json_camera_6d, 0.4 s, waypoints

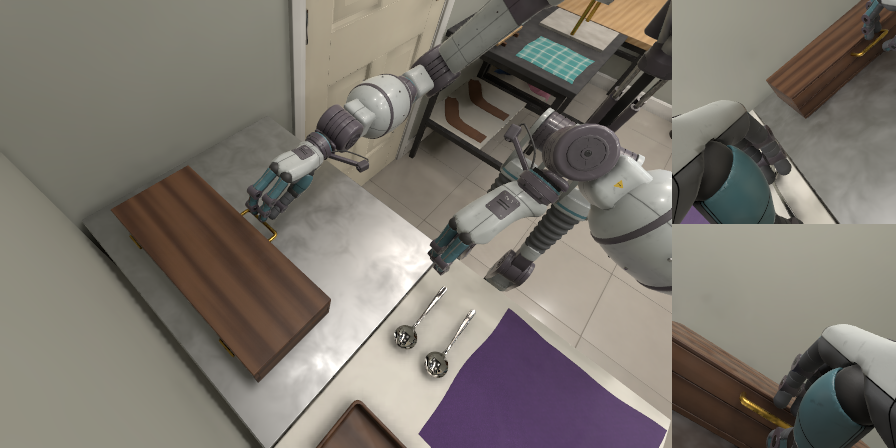R -143 -26 725, -54 80 26, -41 2 -91, 24, tips 21 37 153, 30 80 154, 5 81 154. L 222 51 646, -14 58 80, 82 -38 42, 50, tips 21 -23 153, 30 -93 155, 6 -94 154. Base. Camera 674, 8 -55 -83
{"right": {"position": [-0.143, -0.026, 0.725], "rotation": [0.731, 0.602, -0.321, -0.413, 0.016, -0.911], "gripper": 0.024, "thumb": [0.021, 0.037, 0.153], "index": [0.030, 0.080, 0.154], "middle": [0.005, 0.081, 0.154]}, "left": {"position": [0.222, 0.051, 0.646], "rotation": [-0.550, -0.719, 0.425, 0.823, -0.381, 0.421], "gripper": 0.050, "thumb": [0.021, -0.023, 0.153], "index": [0.030, -0.093, 0.155], "middle": [0.006, -0.094, 0.154]}, "base": [0.000, 0.000, 0.000]}

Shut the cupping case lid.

{"right": {"position": [-0.114, -0.072, 0.707], "rotation": [0.731, 0.600, -0.324, -0.477, 0.112, -0.872], "gripper": 0.040, "thumb": [0.022, 0.028, 0.153], "index": [0.030, 0.089, 0.155], "middle": [0.005, 0.089, 0.154]}, "left": {"position": [0.222, 0.050, 0.646], "rotation": [-0.550, -0.718, 0.426, 0.823, -0.380, 0.422], "gripper": 0.050, "thumb": [0.021, -0.022, 0.153], "index": [0.030, -0.093, 0.155], "middle": [0.006, -0.094, 0.154]}, "base": [0.000, 0.000, 0.000]}
